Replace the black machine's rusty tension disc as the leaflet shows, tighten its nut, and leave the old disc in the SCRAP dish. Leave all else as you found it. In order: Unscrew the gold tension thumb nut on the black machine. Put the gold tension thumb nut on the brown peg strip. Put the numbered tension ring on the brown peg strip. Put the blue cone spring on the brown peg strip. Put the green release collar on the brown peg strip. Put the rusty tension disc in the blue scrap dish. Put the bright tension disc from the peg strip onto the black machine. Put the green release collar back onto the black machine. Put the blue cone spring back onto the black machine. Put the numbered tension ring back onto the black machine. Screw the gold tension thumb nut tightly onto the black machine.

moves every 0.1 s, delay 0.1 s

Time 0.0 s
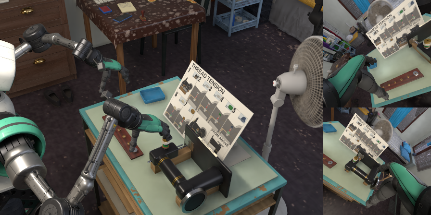C540 R490719465500600500582500557096t515488623i521606624m504606625r487607622l472604602e433726402 L454730554500600500418500443096t515512623i521394624m504394625r487393622l472396602e373702598

hold
B500497499
B502490498
B503479497
L503500497 B505469495
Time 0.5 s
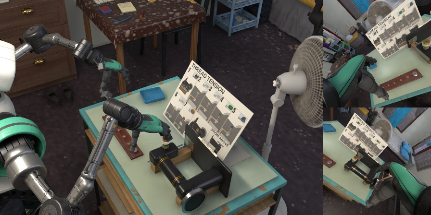C540 R491718464500600500582500557096t515488623i521606624m504606625r487607622l472604602e434726400 L455730552500600500418500443096t515512623i521394624m504394625r487393622l472396602e375702596

B506460492
B507453491
B507447490
B508443490
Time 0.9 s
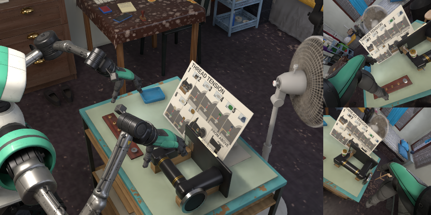C540 R503719447500600500584500555096t515488623i521606624m504606625r487607622l472604602e443726387 L470730536500600500416500445096t515512623i521394624m504394625r487393622l472396602e388702584

B509441489
B509441489
B508444490
B507448491
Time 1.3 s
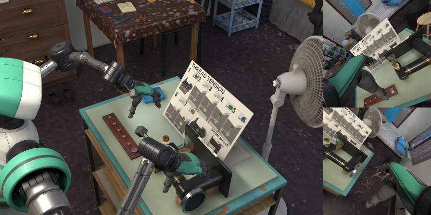C540 R519719423500600500585500552096t515488623i521606624m504606625r487607622l472604602e456726366 L488730514500600501415500448096t515512623i521394624m504394625r487393622l472396602e407702564

B507455492
B506463493
B504472495
R498498503 B502482497
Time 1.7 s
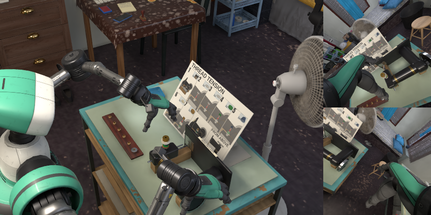C540 R530719406500600501586500550096t515488623i521606624m504606625r487607622l472604602e466726349 L501730497499600501413500450096t515512623i521394624m504394625r487393622l472396602e422702549

hold
hold
hold
hold
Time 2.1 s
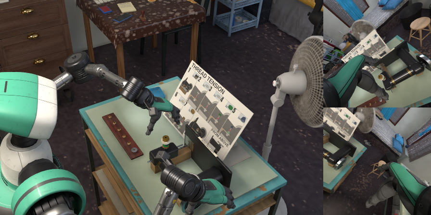C540 R531719403500600500587500550096t515488623i521606624m504606625r487607622l472604602e468726345 L502730495500600501413500450096t515512623i521394624m504394625r487393622l472396602e425702545

hold
hold
hold
hold
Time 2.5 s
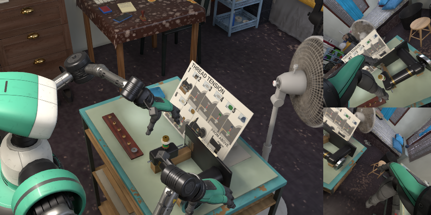C540 R531719403500600500587500550096t515488623i521606624m504606625r487607622l472604602e468726345 L502730494500600501413500450096t515512623i521394624m504394625r487393622l472396602e425702545

hold
hold
hold
hold
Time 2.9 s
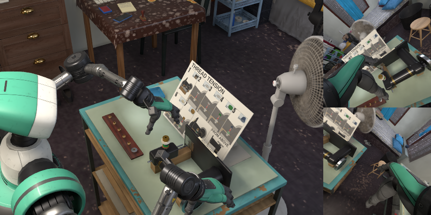C540 R531719403500600500587500550096t515488623i521606624m504606625r487607622l472604602e468726345 L502730495500600500413500450096t515512623i521394624m504394625r487393622l472396602e425702545

Li501500500r500511501l500502501
Li502500500m501500500r500542494l502524507
Lm502500500r502564467l506554496
Li502500500r503552448l507562468
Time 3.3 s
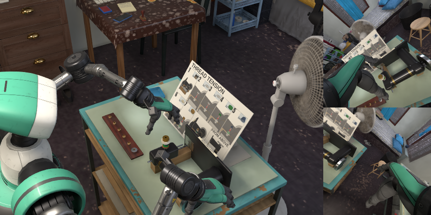C540 R531719403500600500587500550096t515488623i521606624m504606625r487607622l472604602e468726345 L502730495500600500413500450096t515512623i522395624m504394625r487421621l473409608e425702545

Lr502525453l504539454
Ll502513465
Ll501500485
Li500502501r500499497l501500494
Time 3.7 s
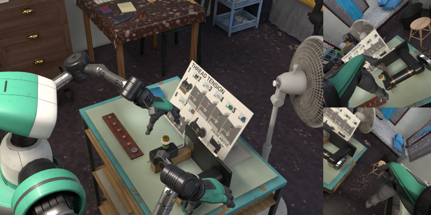C540 R531719403500600500587500550096t515488623i521606624m504606625r487607622l472604602e468726345 L502730495500600500413500450096t515512623i524395624m506394625r490460568l478461565e425702545

L500500501t500494501i500509501m500506500
L500502503500499500500t500489501i500514501m500512500
L501505507t500488501i500512500m500512500
L501507511500498500500t500487500i500510499m500512500
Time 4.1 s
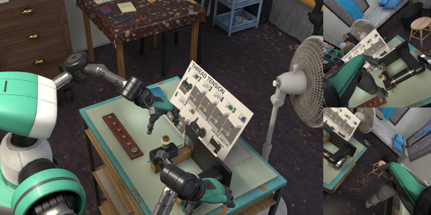C540 R531719403500600500587500550096t515488623i521606624m504606625r487607622l472604602e468726345 L502731496500600501414500450085t515504624i524406626m506402625r490459566l479461560e425702545

L502511516500497500500t500487500i500511500m500512500
L503515520500496500500t500489500i500505500m500512500
L503519522500496500500t500494500i500505500m500505500
L503522523500496500500t500499500i500501500m501500500
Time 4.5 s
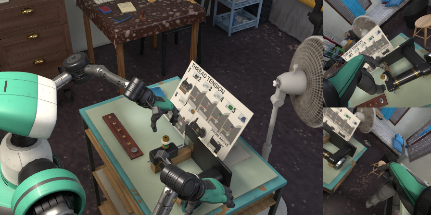C540 R531719403500600500587500550096t515488623i521606624m504606625r487607622l472604602e468726345 L503736503500600500416500446058t515490624i524416625m506417625r490459566l479461560e423705548

L503524522500496500500t500495500i500504500m500502500r500500499l500499499
L502524520500495500500t500498500i500501500m500502500r500501500
L502523515500495500500t500495500i500503500m500503500
L502521510500496500500t500501500i500499500m500501500e497506504
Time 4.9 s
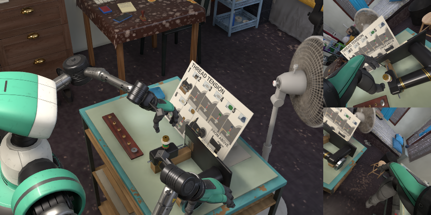C540 R531719403500600500587500550096t515488623i521606624m504606625r487607622l472604602e468726345 L504746511500600500420500440053t515487624i524419625m506418625r490460566l479461559e421710552

L501518506500496499500
L500514503500497499500i500499500r500499500
L500511501500498500500
L500506500500498500500
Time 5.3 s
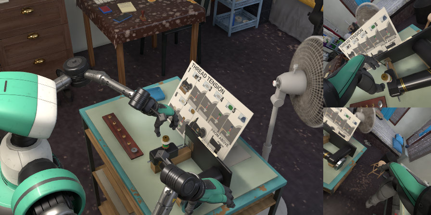C540 R531719403500600500587500550096t515488623i521606624m504606625r487607622l472604602e468726345 L505753514500600500423500437053t515487624i524419625m506419625r490460566l479461559e420713554

L500503500
hold
hold
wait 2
L499502500500507500500t500496500i500503500m500503500
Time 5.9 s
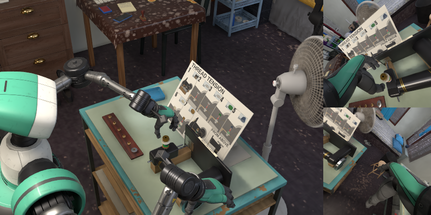C540 R531719403500600500587500550096t515488623i521606624m504606625r487607622l472604602e468726345 L505754514500600500424500435054t515488624i524419625m506419625r490460566l479460559e420714553

L499504499500515500500t500491500i500509500m500509500
L500509500500518500500t500497500i500501500m500501500
L500512499500518500500t500491499i500504500m500504499r500500498l500500499
L500513500500518500500t500498500i500503500m500504500r500501500l500501500
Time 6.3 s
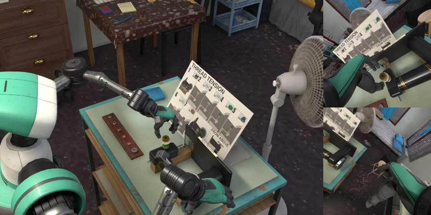C540 R531719403500600500587500550096t515488623i521606624m504606625r487607622l472604602e468726345 L505756513500600500414500449042t515482624i524424625m506424625r490460566l479460559e418716556

L500510500500518500500t500497500i500505500m500505500r500500501
L500507500500518500500t500498500i500505500m500504500r500500501e490504508
L500504500500516499500t500494499l501500500e491502507
L499502500500510499500t501486497i499506498m500506498r500500497l501499498
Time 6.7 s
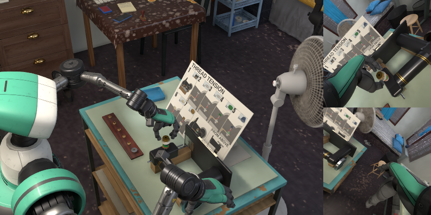C540 R531719403500600500587500550096t515488623i521606624m504606625r487607622l472604602e468726345 L505761513500600500404500474035t515479624i524428625m506428625r490460566l478461559e414719560

Lt500501500i500501500m500501500r500500499l501500500
L500499500t500497500i500503500m500503500r500500499l500500499
Lt499506502i501499501m500500501r500500501l500500501
Li500504500m500504501r500500501l500500501
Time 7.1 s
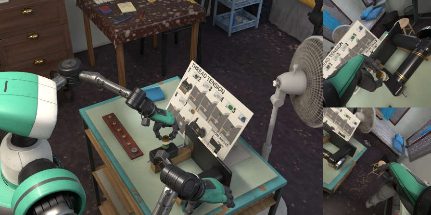C540 R531719403500600500587500550096t515488623i521606624m504606625r487607622l472604602e468726345 L505761513500600501402501482026t515473623i524432625m506431625r490460565l479461558e412719561

Li500504500m500504500
Lt500502500m500505500
Li500504500m500505500
Lt500498500i500502500m500502500
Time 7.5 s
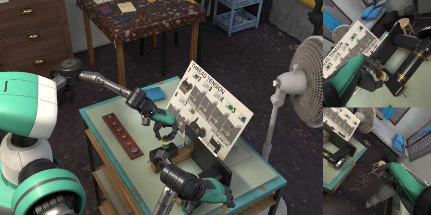C540 R531719403500600500587500550096t515488623i521606624m504606625r487607622l472604602e468726345 L505761513500600500402501482025t515476625i524435625m506436625r490460566l479461559e412719561

Lt501492499m500501499r500500499
Lt501485497i499505499m500504498r500500497l500500498
Lt502479494i498509497m500507496l501500497
Lm500508497r500500497
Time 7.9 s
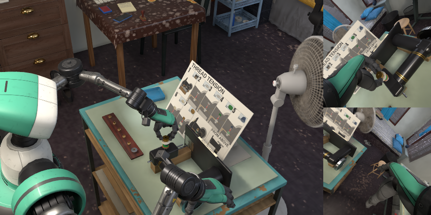C540 R531719403500600500587500550096t515488623i521606624m504606625r487607622l472604602e468726345 L505761513500600500402500482018t515470624i524437625m506438625r490460564l479461558e412719561

Lt502482494i498511496m500509496r500500497l501499497
Lr500500497
Lr500500497l500500498
Li499511497m499509497r500500497l500500498
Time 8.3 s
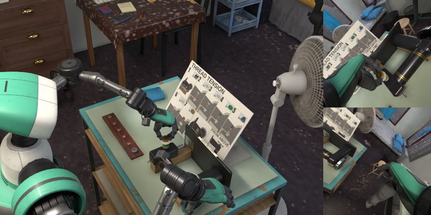C540 R531719403500600500587500550096t515488623i521606624m504606625r487607622l472604602e468726345 L505762513500600500402500482016t515469624i523437625m506439624r490460561l479460555e412719561

hold
Lr500499498l500499498
hold
L500500500500490501500
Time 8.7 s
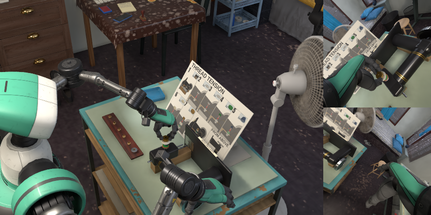C540 R531719403500600500587500550096t515488623i521606624m504606625r487607622l472604602e468726345 L505761513500600500402501482015t515469624i524438625m506439625r490460558l479460553e412719561

L500500500499472501500i498510497m500508497r500499499l500499499
L500500499500459500500
L500500499500454500500e528492475
L500500499500453500500t502483495m500507497r499499499l500499499
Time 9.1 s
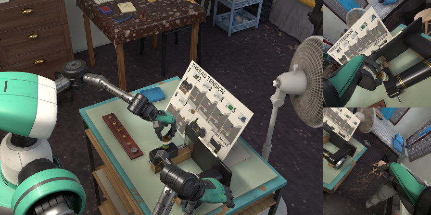C540 R531719403500600500587500550096t515488623i521606624m504606625r487607622l472604602e468726345 L505761513500600500418500443015t515469624i524438625m506439625r490459557l478459552e417719557

L500500500500453501500
L499500499500453501500e527487465
L499501499501453501500t503483495i498509497r500499499e525476461
L500500499501453501500t503484495e521475459
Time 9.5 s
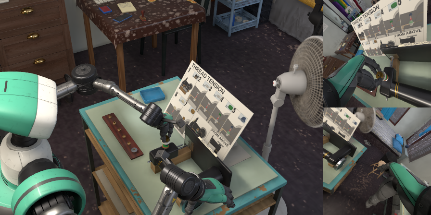C540 R531719404500600500587500550096t515488623i521606624m504606625r487607622l472604602e468726345 L505761513500600499471499404016t515469624i524438625m506439625r490458556l478458551e429715544

L500500500500453501500i498508497m500506497e520490460
L500500500500464500500t502485495
L500500500500482500500e507501485
Lt502484495i499510497m500507497
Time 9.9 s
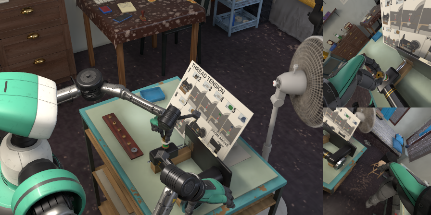C540 R531719403500600500587500550096t515488623i521606624m504606625r487607622l472604602e468727345 L505761513500600500528500404016t515469624i524437625m506439624r490457556l478458551e437710529

Lt503482494m500508497
L499500500500500500500
Li498510497
L500500500
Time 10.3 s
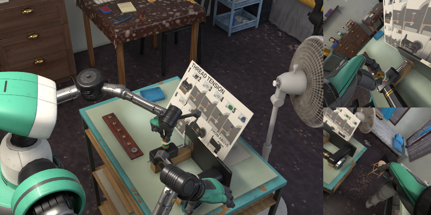C540 R531719403500600500587500550096t515488623i521606624m504606625r487607622l472604602e468726345 L505761513500600500530500404016t515469624i524438625m506439624r490457556l478458551e437710528

L502500504500504500500t501491497i499505498m500504498
L506501511500512500500t499500500i501500500m500501500e495490507
L509501517500517500500t500501500i500499500m500499500e493488511
L510500519500519500500t502499500i500496501m500498500e491489514
